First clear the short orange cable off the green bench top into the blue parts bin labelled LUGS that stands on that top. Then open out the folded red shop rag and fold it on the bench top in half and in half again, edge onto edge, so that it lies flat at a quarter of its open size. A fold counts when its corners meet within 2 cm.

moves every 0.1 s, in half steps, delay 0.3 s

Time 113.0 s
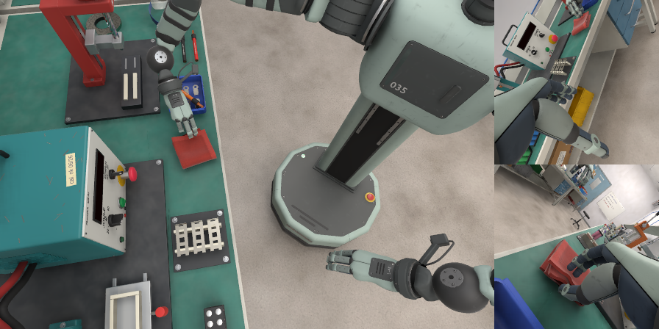C566 R464682360512595472538469413021t512523605i520556605m505556605r492534555e481593399 L563661265500600501594500466081t513510603i518411604m503411605r489410602e637565259

R496484514
R499476510
R499474506
R502482502e501490506
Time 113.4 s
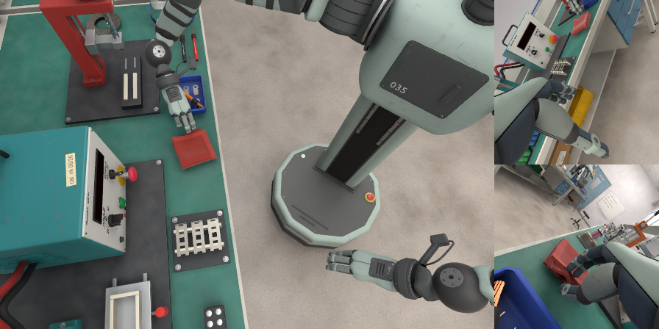C566 R463680363513595472538469413020t512523604i520556605m505556605r492534555e482593401 L563661265500600501594500466081t513510603i518411604m503411605r489410602e637565259

R504492500e503492508
R504496500e500500502
Re500500498
hold
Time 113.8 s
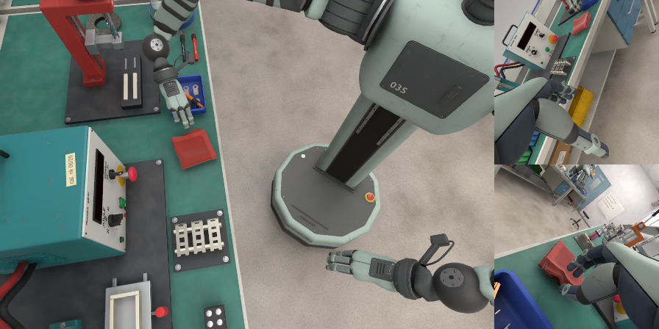C566 R462677364512595472538469413020t512523604i520556605m505556605r492534555e482590402 L563661265500600501594501466081t513510603i518411604m503411605r489410602e637565259

hold
R508498485508498503500
R514498467515498506500
R518496450523498511500
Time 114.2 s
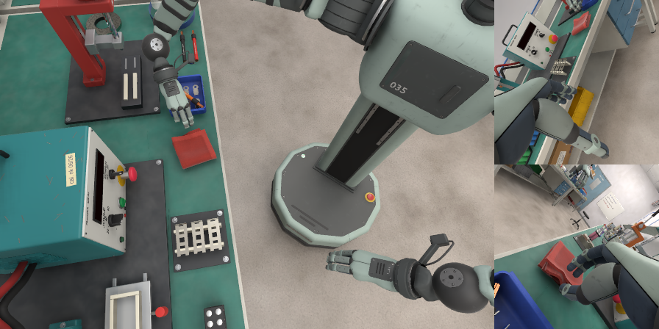C566 R462677364512595472538469413020t512523604i520556605m505556605r492534555e482590402 L563661265500600501594500466081t513510603i518411604m503411605r489410602e637565259

R521500446527500513500
R517516458523500511500
R513534477515500508500
R507538493
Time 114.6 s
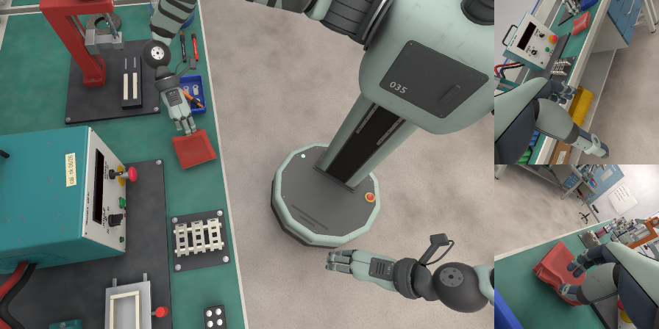C566 R465677356506599486541485410020t512523604i520556605m505556605r492534555e482580386 L563661265500600501594500466081t513510603i518411604m503411605r489410602e637565259

R502526498
R502512500500500500500
hold
hold
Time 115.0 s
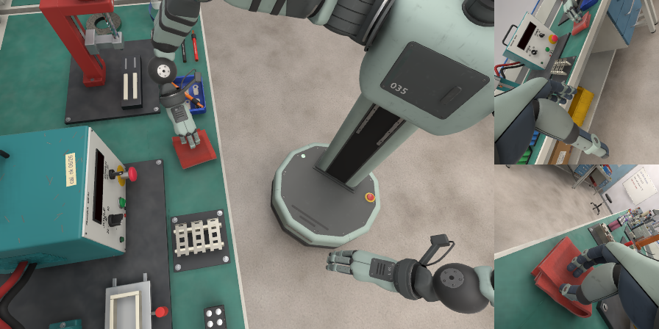C566 R466684353503600493541492409020t513523604i520556605m505556605r492534555e482582379 L563661265500600501594500466081t513510603i518411604m503411605r489410602e637565259

hold
Rm501499500
hold
R502498500
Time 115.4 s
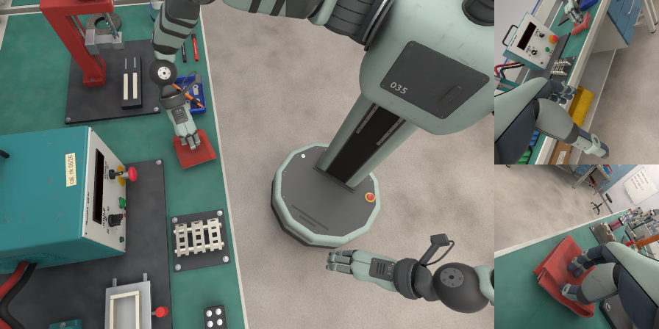C566 R466684353503600493541493409020t512523604i520555605m505556605r492534555e482583379 L563661265500600501594501466081t513510603i518411604m503411605r489410602e637565259

R500486500t500499500
R496472498
R483468490
R468476482m499501500
R466498482
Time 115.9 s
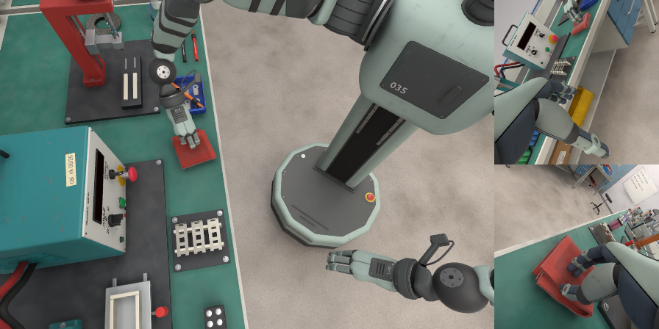C566 R465681352503600493541493409020t512523604i520555605m506555605r492534555e482581379 L563661265500600501594500466081t513510603i518411604m503411605r489410602e637565259

R471518486
R485526494
R496522500
hold
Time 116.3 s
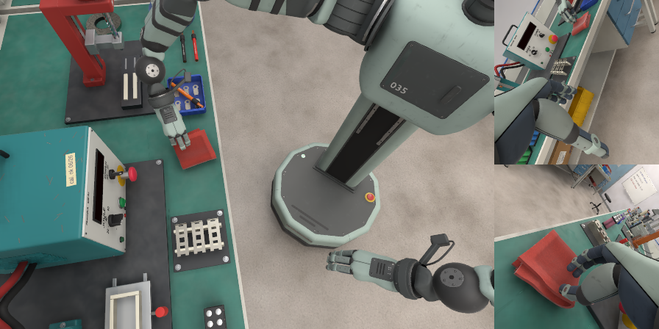C566 R458682349504600493541492409021t512523604i520555605m505556605r492534555e482584380 L563661265500600501594500466081t513510603i518411604m503411605r489410602e637565259

R504502500
hold
hold
R504480500t500501500m501500500
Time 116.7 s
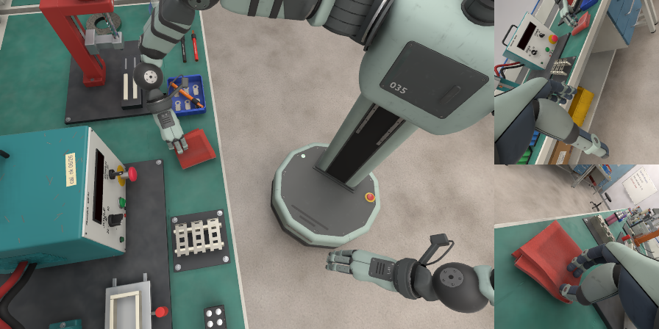C566 R458684349503600493541492409020t512523604i520555605m505556605r492534555e481587381 L563661265500600501594501466081t513510603i518411604m503411605r489410602e637565259

R508460501
R524448505
R537448511
R537458511t500499500m499500500
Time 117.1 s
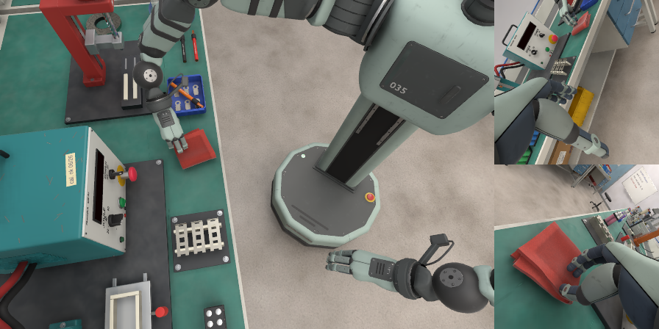C566 R458680349503600493541492409020t512523604i520555605m506556605r492534555e482583380 L563661265500600501594500466081t513510603i518411604m503411605r489410602e637565259

R527472509
R515486506
hold
hold
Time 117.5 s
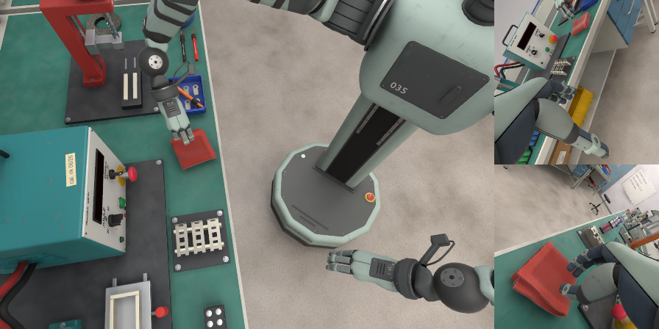C566 R465672351503600493541493409020t512523604i520555605m505556605r492534555e485574378 L563661265500600501594501466081t513510603i518411604m503411605r489410602e637565259

hold
R514484502t500498500i500502500m500502500
R526466503t500495500i500506500m500506500
R543448507t500491500i500509500m500509500
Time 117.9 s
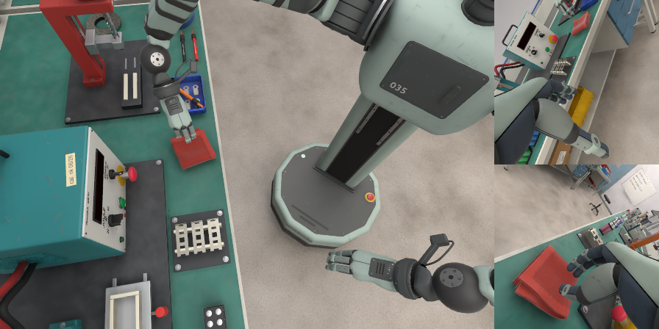C566 R465672351503600493541492409021t512523604i520555605m505556605r492534555e485573378 L563661265500600501594500466081t513510603i518411604m503411605r489410602e637565259

R555438509i500508500m500508500
R557440511
R551450510
R541464509
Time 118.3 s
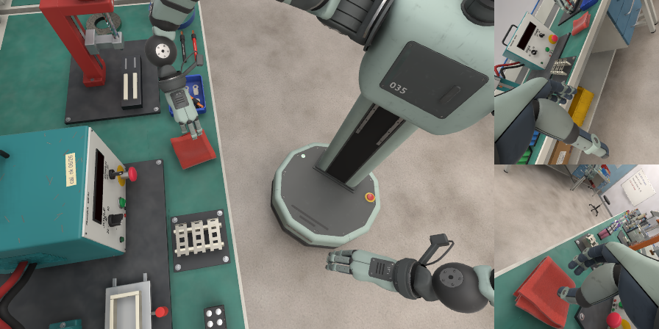C566 R472663352503600493541492409036t512516604i520563605m505564605r492534555e490563376 L563661265500600501594500466081t513510603i518411604m503411605r489410602e637565259

R528476505
R514488504
hold
hold
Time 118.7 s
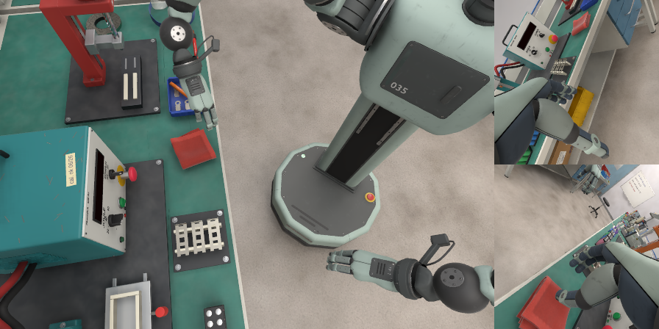C566 R480655354503600493540493409040t512514604i520565605m505566605r492534555e496554374 L563661265500600501594501466081t513510603i518411604m503411605r489410602e637565259

hold
hold
R504498500
R504500502
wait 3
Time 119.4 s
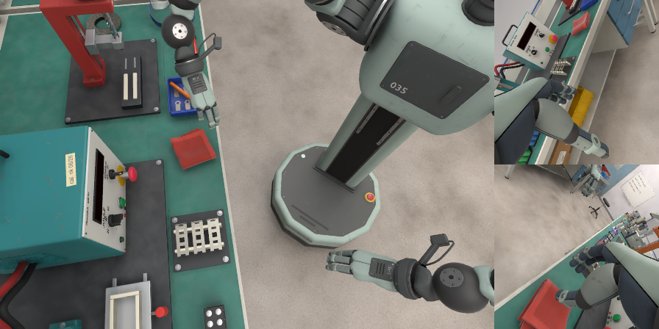C566 R481654354503600493541492409040t512514604i520565605m505566605r492534555e497554373 L563661265500600501594500466081t513510603i518411604m503411605r489410602e637565259

hold
hold
hold
hold
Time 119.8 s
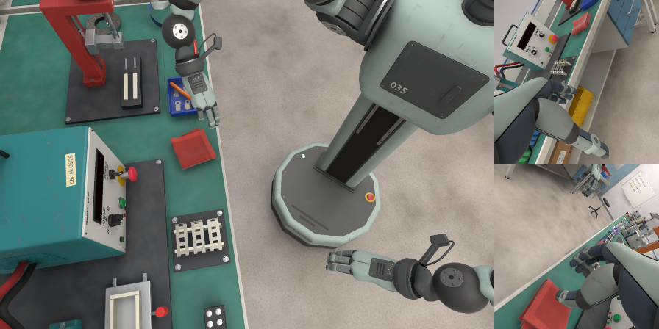C566 R481654354503600493541492409040t512513604i520565605m505566605r492534555e497554373 L563661265500600501594501466081t513510603i518411604m503411605r489410602e637565259

hold
hold
hold
hold
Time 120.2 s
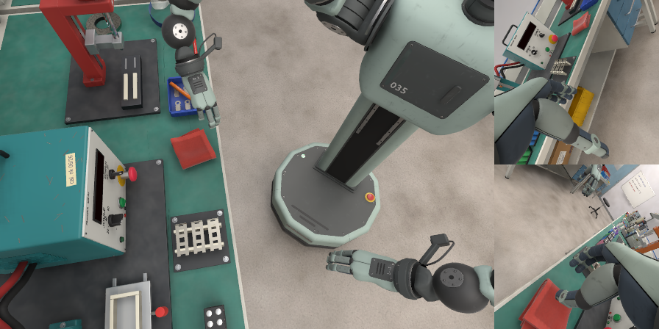C566 R481654354503600493541492409040t512513604i520565605m505566605r492534555e497554374 L563661265500600501594501466081t513510603i518411604m503411605r489410602e637565259

done
